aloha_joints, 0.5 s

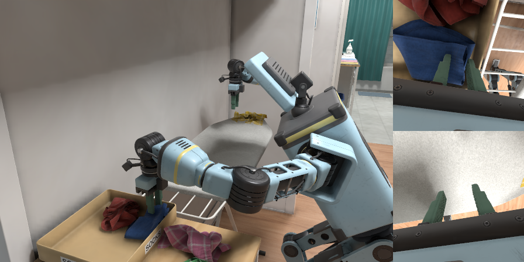R joints 156 61 -92 95 -71 113 -138, 482 -375 1040, 0 0 -100, -7 -100 0, 49. L joints 138 62 -93 79 97 -100 6, 558 464 915, 0 -4 -100, -20 -98 4, 28. Torso joints 288. Base. Camera 155 1249 1466, 30 -90 -33, -95 -32 -1
[2.417, 1.087, -1.622, 1.385, 1.687, -1.738, 0.104, 0.26, 2.715, 1.056, -1.608, 1.665, -1.243, 1.975, -2.400, 0.44, 0.288, 0.000, 0.000, 0.000]

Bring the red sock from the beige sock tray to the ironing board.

[2.500, 1.025, -1.615, 1.290, 1.741, -1.824, 0.143, 0.26, 2.713, 1.056, -1.608, 1.665, -1.244, 1.974, -2.401, 0.44, 0.288, 0.000, 0.000, 0.000]
